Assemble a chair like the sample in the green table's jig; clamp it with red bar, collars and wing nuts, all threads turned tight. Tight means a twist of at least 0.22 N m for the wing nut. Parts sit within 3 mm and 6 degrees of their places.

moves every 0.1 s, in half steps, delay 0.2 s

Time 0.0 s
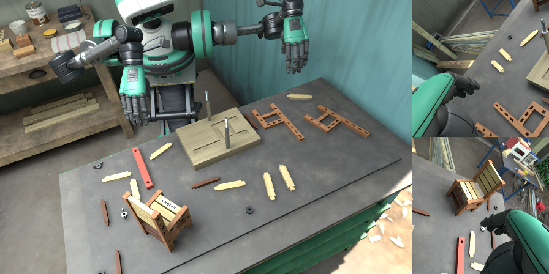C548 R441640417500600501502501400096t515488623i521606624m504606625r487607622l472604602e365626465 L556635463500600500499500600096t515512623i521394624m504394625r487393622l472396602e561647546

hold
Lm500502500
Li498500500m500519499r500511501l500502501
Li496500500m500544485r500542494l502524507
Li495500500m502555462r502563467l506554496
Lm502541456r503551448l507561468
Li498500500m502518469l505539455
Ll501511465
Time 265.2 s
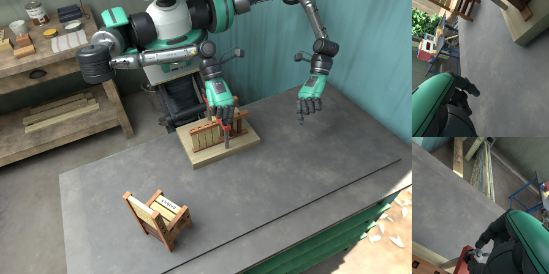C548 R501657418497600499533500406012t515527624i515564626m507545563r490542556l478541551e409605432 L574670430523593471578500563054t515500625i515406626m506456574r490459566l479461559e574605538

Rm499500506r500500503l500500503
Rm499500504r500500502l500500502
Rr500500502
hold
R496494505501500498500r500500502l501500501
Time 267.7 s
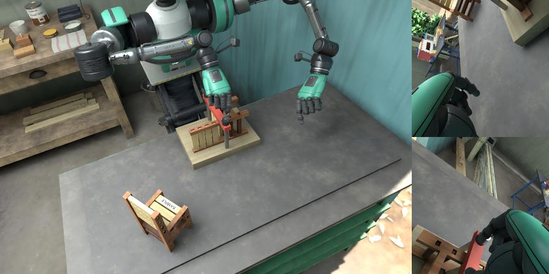C548 R500655430500600500533500406025t515517624i516571625m506543574r490541566l479539559e408603433 L574670431523593471578500563054t515500625i515406626m506456574r490459566l479461559e574605538

R520500474i500505500
R515502467i500505500
R498502464i499506500
R482502466
R472500474i499505500e472498499
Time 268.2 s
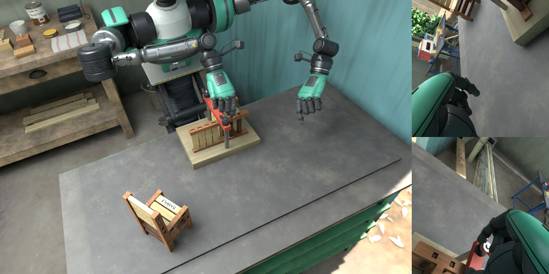C548 R503655425500600500533500406027t515517624i516574625m506544574r490541566l479539559e410604432 L574670431523593471577500563054t515500625i515406626m506456574r490459566l479461559e574605538

R466498487500500500500e465492500
R465498500e467494501
R466500513i499500500
R473500525
R485500535i499497500
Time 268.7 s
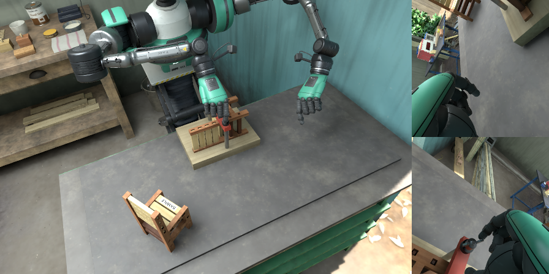C548 R496655421500600500533500406030t515517624i515580625m506544574r490541566l479539559e403604432 L574670430523593471578500563054t515500625i515406626m506456574r490459566l479461559e574605538

R501500538i499496500
R515500535i500494500
R527500527
R534500517i501493500
R538500504i502493500
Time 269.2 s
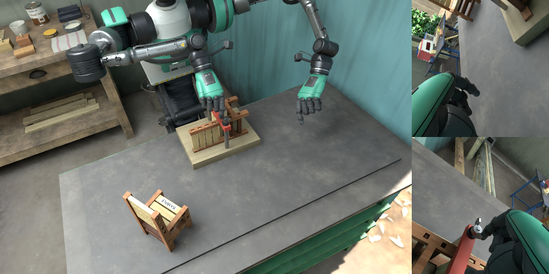C548 R495655428500600500533500406030t515517624i513581625m506544574r490541566l479539559e402604432 L574670430523593471578500563054t515500625i515406626m506456574r490459566l479461559e574605538

R537500490
R528500475i502497500
R517502466i501500500
R501502463i500503500
R485502465i500505501e481500498
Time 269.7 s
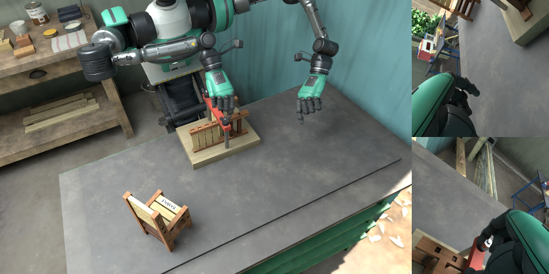C548 R502655428500600500533500406025t515517624i515571625m506543574r490541566l479539559e410604433 L574670431523593471577500563054t515500625i515406626m506456574r490459566l479461559e574605538

R473500473i499506501e472496499
R466498483i499506501
R462498496i499506500
R462498512i498505500
R472500525
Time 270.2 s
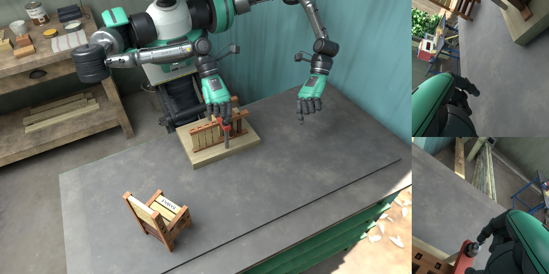C548 R498656420500600500533500406027t515517624i516576626m506544574r490541566l479539559e405605432 L574670431523593471577500563054t515500625i515406626m506456574r490459566l479461559e574605538

R485500535i499499500
R499500537i499497499
R512500536i500495499
R525500528i501494499
R534500517i501493500e536492503
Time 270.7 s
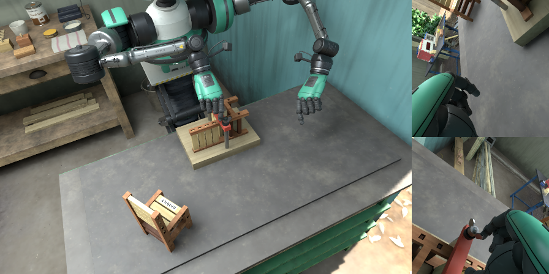C548 R494656427500600500533500406031t515517624i514582625m506544574r490541566l479539559e401605432 L574670430523593471578500563054t515500625i515406626m506456574r490459566l479461559e574605538

R537498505i502493500
R536500492i502494500
R531500479
R519502467
R504502462i501503501
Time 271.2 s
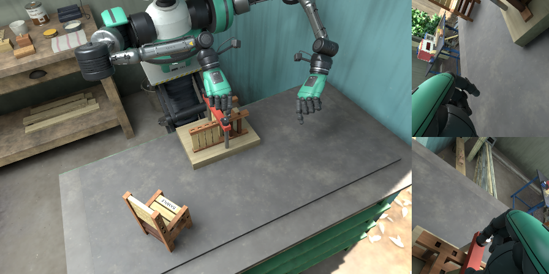C548 R501656428500600500533500405026t515517624i515572625m506543574r490541566l479539559e409604433 L574670431524593471578500563054t515500625i515406626m506456574r490459566l479461559e574605538

R488502464i500504501
R475500472i500505501
R466500483i499505500
R462500496i499505500
R463500510i498504500e467496501
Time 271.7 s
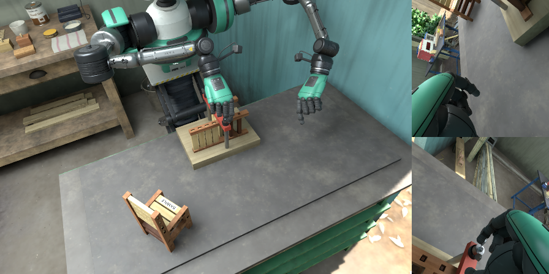C548 R500656421500600500533500406026t515517624i517573625m506544574r490541566l479539559e407605432 L574670431523593471577500563054t515500625i515406626m506456574r490459566l479461559e574605538

R471498522i498502500e477488503
R482498531i498499500e490492502
R496500538e506498501
R510500537i500495500e522498501
R524500530i501494500e528492501
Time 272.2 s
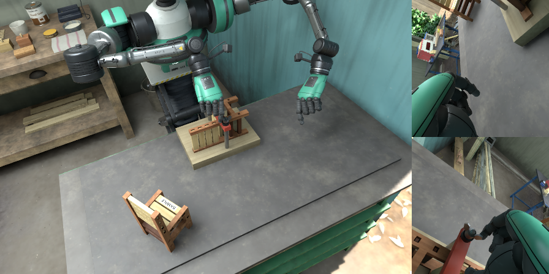C548 R493656425500600500533500406030t515517624i514581626m506544574r490541566l479539559e400604432 L574670430523593471578500563054t515500625i515406626m506456574r490459566l479461559e574605538

R533500519i502493500e539498502
R539498506i502493500e539502502
R538500493i502494500e532504501
R531500479e523502502
R518502469e511504500
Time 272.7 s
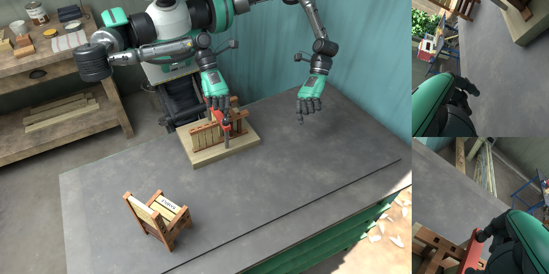C548 R499656429500600500532500405028t515517624i514576625m506543574r490541566l479539559e407604432 L574670430523593471578500563054t515500625i515406626m506456574r490459566l479461559e574605538

R509494471i501503500e500500500
R504478482i500505500
R495476482500478500500t500505500i499496500
R485478465500438500500t500510500i499497500
R478490460499406502500t500511500i499496500
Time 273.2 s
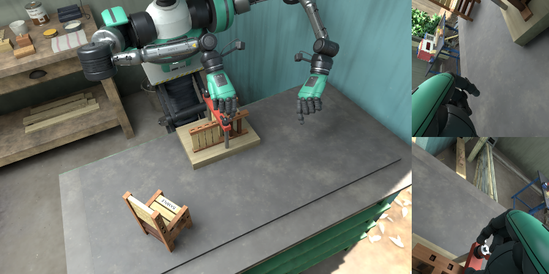C548 R504654424500600500534500406026t515517624i516573625m506544574r490541566l479539559e410604433 L574670431523593471578500563054t515500625i515406626m506456574r490459566l479461559e574605538

R484496473498392499500t500505500i500496500e421536496
R493500490498390499500t500503500i500496500e451532498
R501502498498392499500t500503499i500496499r500500499
R501508498498392499500t500501500i500499500r500499500
R501514498498392499500t500502499i500497499
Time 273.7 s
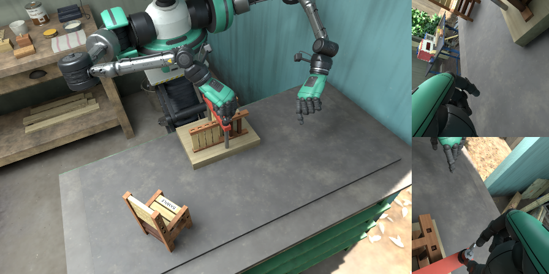C548 R500652418499600501589501454013t515527624i516566625m506544574r490541566l479539559e394610431 L574670430524593471578500563054t515500625i515406626m506456574r490459566l479461559e574605538

R498514499499414497500t500506499i500493499m500500498r500500498l500500498
R500508500501454498500t500501500i499500500m500500501r501500500l500499500
R500502500500486500500t500504499i500497499m500500499r500500499l500500499
Rt499497501i499503501m500500502r500500501l500500501
Rt500497501m500500501
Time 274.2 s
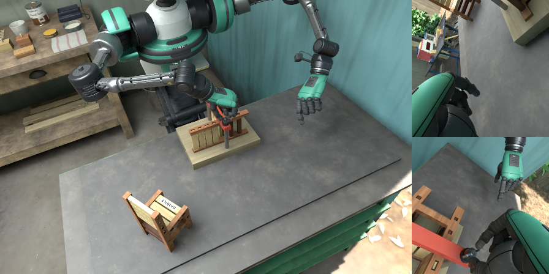C548 R501654418500600500596500528005t515532623i516562625m506543573r490540565l479539558e398620430 L574670430523593471577500563054t515500625i515406626m506456574r490459566l479461559e574605538

R499502502500522500500i500504501
R498508504500558500500i500501500
R499510506500588500500t500499500e463466505
R499506506501600498500e475452507
R499502502501604498500i500499500
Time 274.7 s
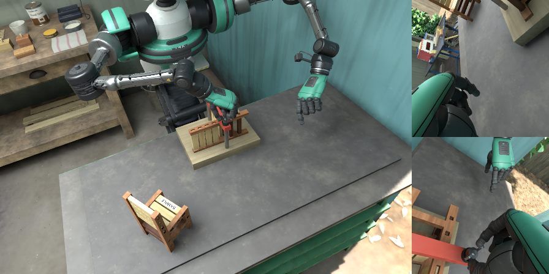C548 R501656418499600500600501503010t515529624i515566625m506543574r490540566l478539559e396618430 L574670430523593471578500563054t515500625i515406626m506456574r490459566l479461559e574605538

R500500500501610498500
R503500499501616498500i500498500
R503500499501618498500e573466504
R501502498503618499500i499498500
R501502498503618499500e599478513
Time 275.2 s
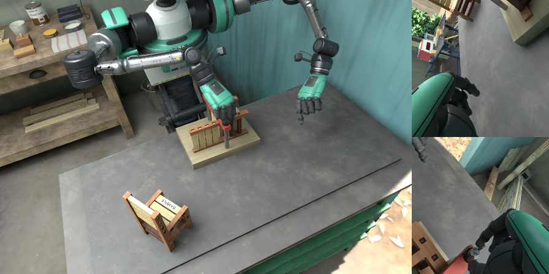C548 R501656419500600500560500420011t515528624i516565626m506543574r490540566l478539559e398608431 L574670431523593471577500563054t515500625i515406626m506456574r490459566l479461559e574605538

R499502497502618501500t501501500
R498502499502616501500e605496525
R499506502502616501500i499500499e602478536
R497506501502616501500t502502500e601458554
R498500499500616500500t502502500e595478551
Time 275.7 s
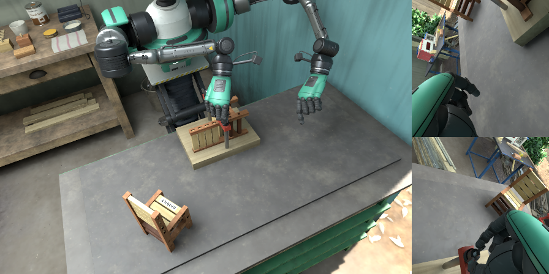C548 R501657418500600500464500407011t514527624i515564626m506543574r490540566l478539559e422604435 L574670431523593471578500563054t515500625i515406626m506456574r490459566l479461559e574605538

R498502499502616501500t502503500i499501500e587504550
R498502499502602501500e575502548 Le498496499
R498496499500522500500t503503500e520490515
R500492500498434499500t504504499e455488473
R498484499499384497500t505503499i499501500e415474456
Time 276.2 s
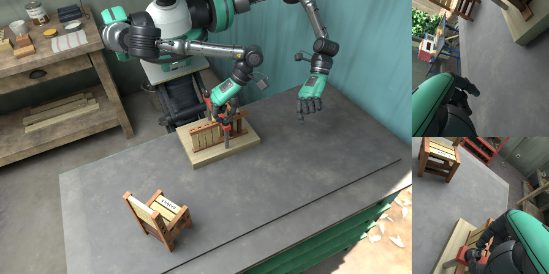C548 R501657418499600500404499474011t512527625i515564625m506544575r490540566l478539559e444600447 L574670430523593471578500563054t515500625i515406626m506456574r490459566l479461559e574604538

R500482500498374499500e407466463
R501484503498372499500t501500500i500501500e400468469
R502484505498372499500t498498500e392476472
R500486504500372500500e385492473
R499486502497374501500e385506478
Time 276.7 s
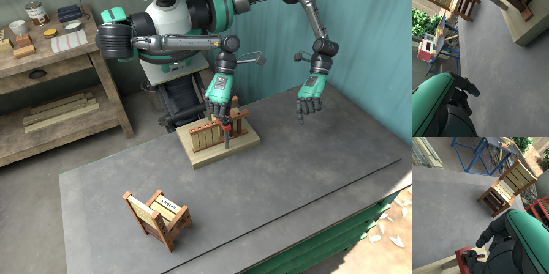C548 R501654418500600500470500405008t517531624i515565625m506544575r490540566l478539559e426593440 L574670430523593471578500563054t515500625i515406626m506456574r490459566l479461559e574604538

R497490501498374499500e393524481
R497492501498376499500e403540483
R498496499500384500500e425546486
R501498498500394500500
R501500498500398500500
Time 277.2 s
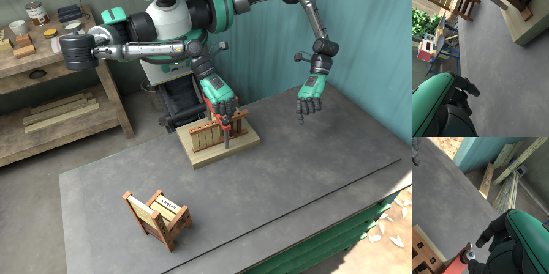C548 R501652419499600499572500430010t515529624i515565625m506544575r490540566l478539559e399596435 L574670430523593471578500563054t515500625i515406626m506456574r490459566l479461559e574605538

R501502498500400500500
R500502496500400500500e523586482
R500510496502392501500
R499520497502394501500
R500522500501462498500
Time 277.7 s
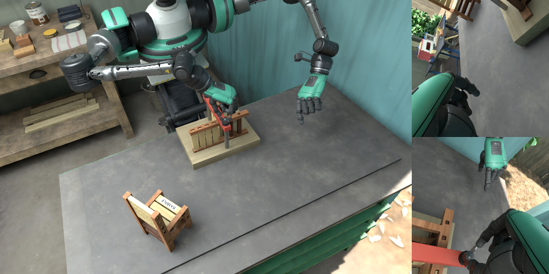C548 R501652419499600499600501504010t515529624i515565625m506544575r490540566l478539559e395611431 L574670431523593471577500563054t515500625i515406626m506456574r490459566l479461559e574604538

R501524503500548500500i500501501
R497512501500598500500t500499501i500502501
R497502503501604498500t501504499i500497499m500500499
R498502499501602498500t503510498i500491497m500500497r500500497l501500498
R501504498501602498500t505511498i501488497e499442508
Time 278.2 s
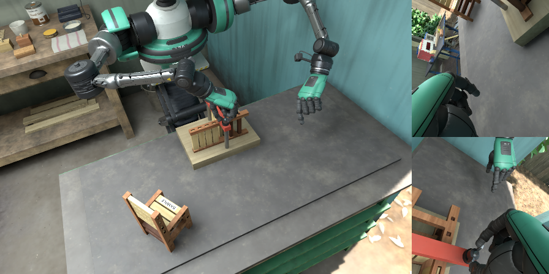C548 R501656419499600499600501503011t512528624i516566626m506544574r490540566l478539559e396617430 L574670431523593471578500563054t515500625i515406626m506456574r490459566l479461559e574604538

R500502500501602498500t505512498i501487497m500500497r500500497l501501497
R500502500503610499500m500500497r500500497
R498502499503618499500t505508498i500490497m500500497l501500498e575464505
R498502499500604500500t506504499i500493498m500500497r500500497l500500498
R496502498500574500500t507502500i500496499m500500497l500500498
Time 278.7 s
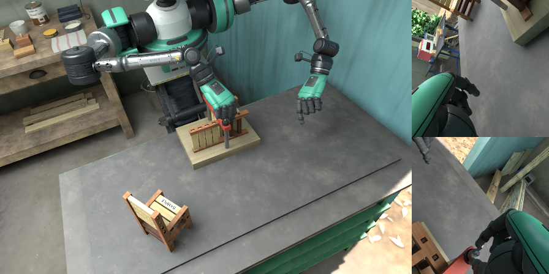C548 R501656419500600500571500430007t509532624i516564625m506544571r490540562l479540556e397606432 L574670431523593471577500563054t515500625i515406626m506456574r490459566l479461559e574605538

R497500501500494500500t508502500m500500497r500501498
Ri499497499l500501499
R497500501i499496499r500502500
Rm500500501
hold
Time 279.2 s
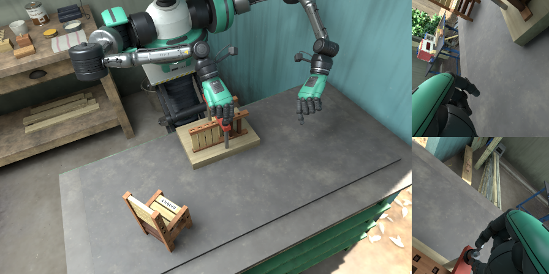C548 R501656418501600499543499410008t510531623i517564625m506544566r490541559l479541553e404603432 L574670430523593471578500563054t515500625i515406626m506456574r490459566l479461559e574604538

Rt505502500i499497499r500500501l500499501
R497500501502508501500i499498499m500500502
R497500501502518501500t505501501i499499500r500499502l500499502e517492501
R497502501502526501500t506501500i499498500m500500502
R496502500502526501500t507503500i500496500
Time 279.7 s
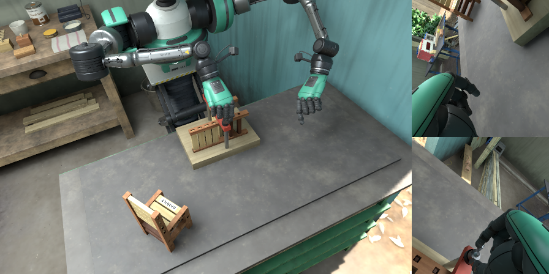C548 R501656418500600500541500409008t509531623i516564625m506544568r490542560l478540554e404603432 L574670430523593471578500563054t515500625i515406626m506456574r490459566l479461559e574604538

R496502500502520501500t508502500i499497499
R498500499500500500500t509501500i499498499
Rm500500501
R497498501l501500501
Rr500500501
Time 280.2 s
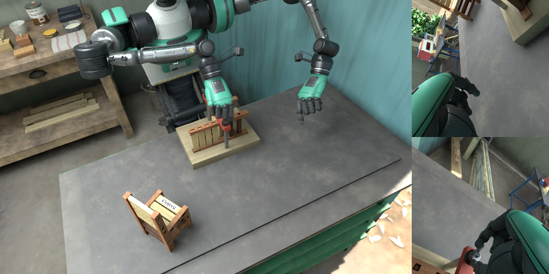C548 R501656418500600500531500405008t507530623i517563625m506544569r490541561l478540555e408602433 L574670430523593471578500563054t515500625i515406626m506456574r490459566l479461559e574604538

hold
R497498501500500500500t508502501
R496498500500466500500t508501501i499499500m500500501
R493498501499422502500t508499501i499501500m500500502r500500502l500500502
R493482501497424501500t507497501i499503501m500500502r500499503e442510498
R494462499498460499500t504496500i499503500m500500502
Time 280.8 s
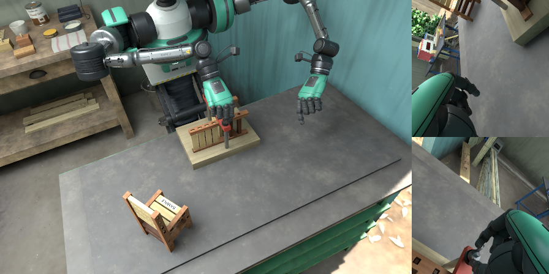C548 R501656418500600500546500411009t510530624i516564625m506544570r490541562l479540556e405603432 L574670430523593471578500563054t515500625i515406626m506456574r490459566l479461559e574604538

R471446491500492500500t501497500i499502500m500500502l500500502
R437444479500506500500m500500502r500500501
R405448467500512500500m500500502
R386460460500516500500e404498523
R381482458500522500500e404502530
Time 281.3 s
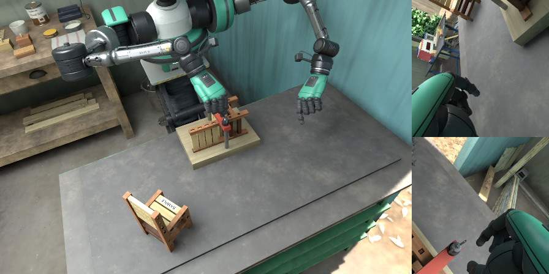C548 R495647417500600500567500426014t515527624i515567625m506543573r491540565l479540559e392603433 L574670431523593471578500563054t515500625i515406626m506456574r490459566l479461559e574604538

R381506458500530500500
R388526461502536501500
R394538464502540501500
R413538470502536501500
R437528479499526502500
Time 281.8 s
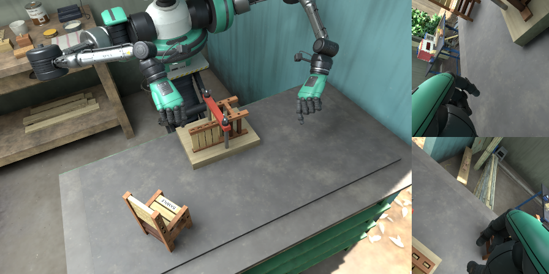C548 R463645405501600500546500411014t515526624i515568625m506543574r491540566l479540560e368606440 L574670431523593471578500563054t515500625i515406626m506456574r490459566l479461559e574604538

R466514487499514502500
hold
hold
R502500501
R500500500
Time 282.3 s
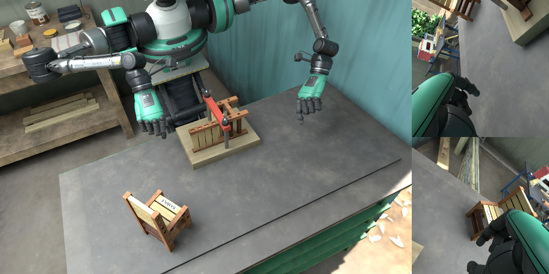C548 R452650401501600500531500405014t515526624i515568625m506543574r491540566l479540560e360610445 L574670430523593471578500563054t515500625i515406626m506456574r490459566l479461559e574604538

hold
hold
hold
hold
hold
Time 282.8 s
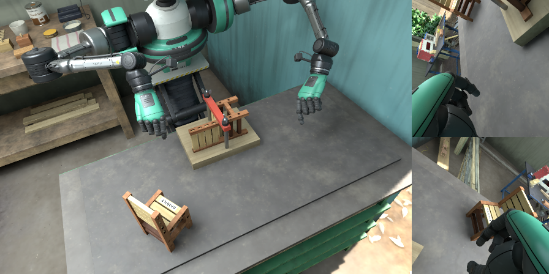C548 R452651401500600500531500405014t515526624i515568625m506543574r491540566l479540560e360610444 L574670430523593471578500563054t515500625i515406626m506456574r490459566l479461559e574604538

hold
hold
hold
hold
hold
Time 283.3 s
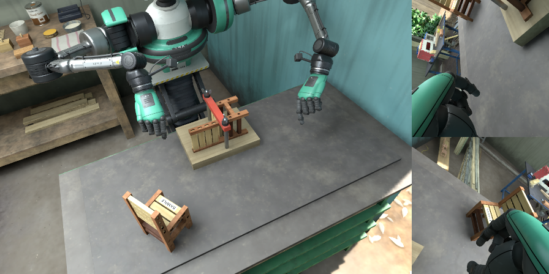C548 R452651401500600500531500405014t515526624i515568625m506543574r491540566l479540560e360610444 L574670430523593471578500563054t515500625i515406626m506456574r490459566l479461559e574604538

done
